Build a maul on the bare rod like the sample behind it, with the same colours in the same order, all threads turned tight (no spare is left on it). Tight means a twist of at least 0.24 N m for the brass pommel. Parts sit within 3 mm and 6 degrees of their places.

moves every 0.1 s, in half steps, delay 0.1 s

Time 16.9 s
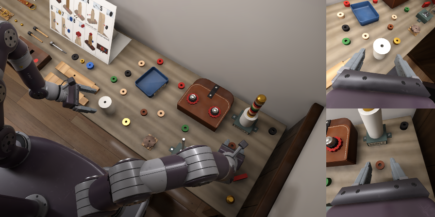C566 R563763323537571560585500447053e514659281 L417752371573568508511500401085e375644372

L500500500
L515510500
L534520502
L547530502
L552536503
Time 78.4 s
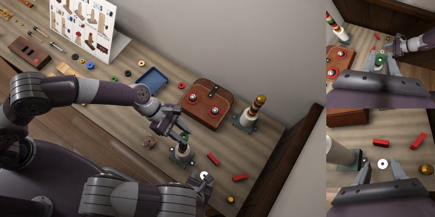C566 R529765293531573561589500454055e500654259 L511710313563569464450500413030e416635320

hold
hold
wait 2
L496502500
L496504500
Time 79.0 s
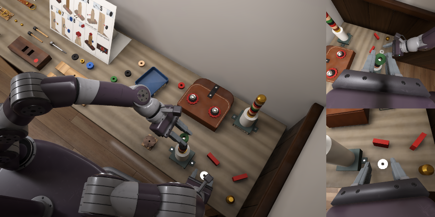C566 R529765294531573561589500454055e500654259 L511710313563569464450500413030e416635320

L497504499
L497506499
L497508499
L496510500
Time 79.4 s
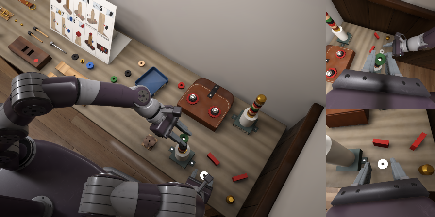C566 R529765294531573561589500454055e500654259 L511711313563569464450500413030e416636320

hold
hold
R497498499 L497498499
hold
L497502499
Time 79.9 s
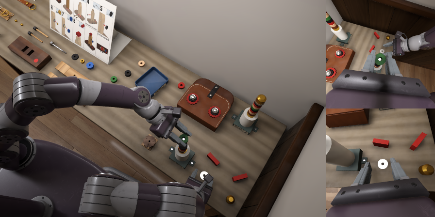C566 R529765294531573561589500454055e500654259 L511713313563569464450500413030e417636320

L497520499
L497540499
L498556501
L496572500
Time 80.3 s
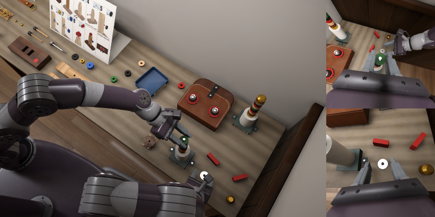C566 R529765293531573561589500454055e500654259 L511718313563569464450500413030e418638321

L498558501
L496538500500500500522
L496518500
hold
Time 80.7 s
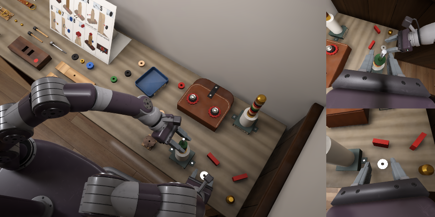C566 R529765294531573561589500454055e500654259 L511730313562569464450500413052e423644322

hold
L497498499
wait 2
L476488511
L456478525
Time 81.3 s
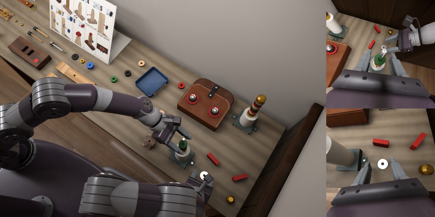C566 R529765293531573561589500454055e500654259 L511730313562569464450500413052e423645322

L438480542500498500500
L431494556500494500500
L444526570500486500500
L461558577501480502500
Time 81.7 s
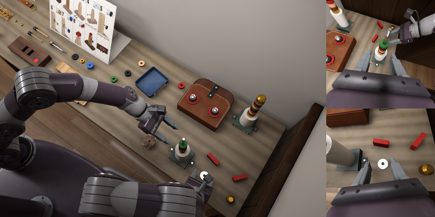C566 R529765294531573561589500454055e500654259 L498728323564569467454500411052e416638326

L470574582501478502500
L470574584501478502500
L468574583501476502500
L468574583500476500500e514546549
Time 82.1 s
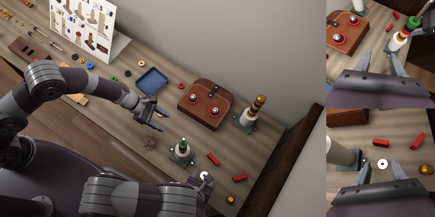C566 R529765294531573561589500454055e500655259 L492744341568570477469500405052e417645335

L469572580500476500500
L472568579503478501500
L476556562503482501500
L482538543502484499500
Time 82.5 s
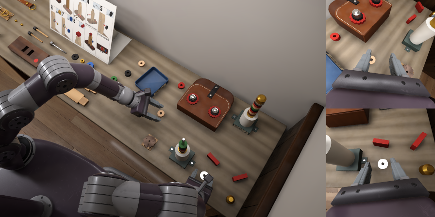C566 R529765294531573561589500454055e501655259 L486759358570570489484500401052e419656346

L488520526
L492508512
L497502503501498502500
hold
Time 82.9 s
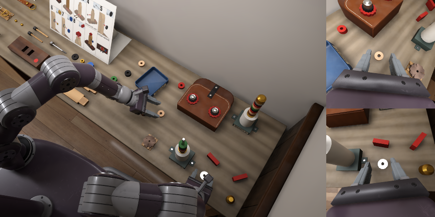C566 R529765293531573561589500454055e501654259 L484764363571570493490500401052e418661349

L498498501500500500500
hold
hold
L513516499
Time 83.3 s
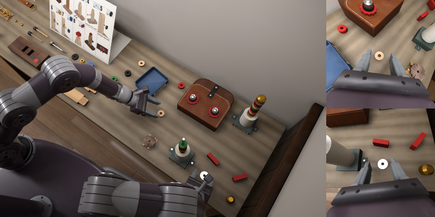C566 R529765294531573561589500454055e501654259 L484764363571570493490500401052e418661349

L523538498
L521546497
L513540499
L504522498
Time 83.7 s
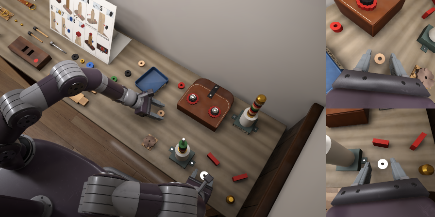C566 R529765294531573561589500454055e501654259 L489772363570571493490500401052e422668350

hold
L497498499500500500460
L497498499500500500460
L498498501500500500460
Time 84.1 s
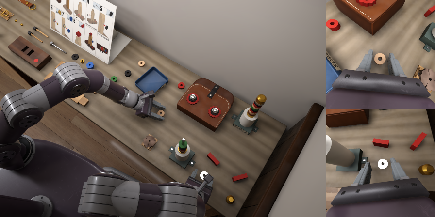C566 R529765293531573561589500454055e501654259 L489773363570571493490500401031e423671350

L497498499500500500490
L497498499500500500490
L497498499502500499490
hold
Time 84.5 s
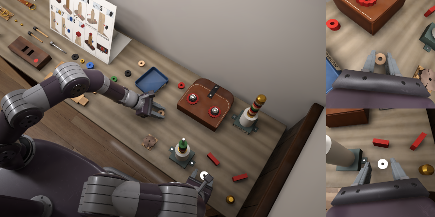C566 R529765294531573561589500454055e501654259 L489773363570571493490500401030e422671350

hold
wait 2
L497476499
L499448498
L503424488500502500500
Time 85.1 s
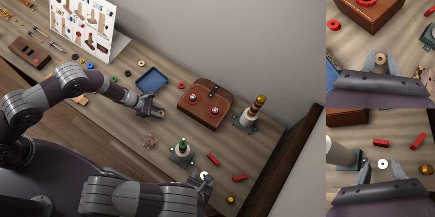C566 R529765294531573561589500454055e501654259 L489772363571570493490501401030e422669350

L510410473498508501500
L516404458498514501500
L521406444500518500500
L524408438499520498500
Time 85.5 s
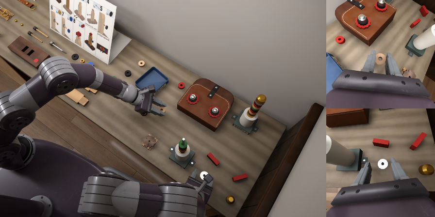C566 R529765294531573561589500454055e501654259 L491754358570571490485500401030e419654344

L524410438499520498500
L524410438500520500500
L524410438500522500500
L524408438498522501500
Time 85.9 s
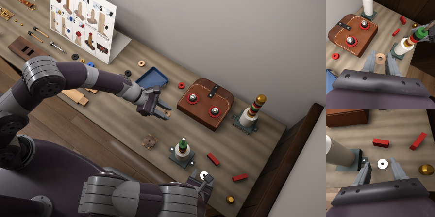C566 R529765294531573561589500454055e501654259 L497734345568570480471501404030e416642336

L524410436498520501500
L525412434500520500500
L527420430499520498500
L531446424499514498500
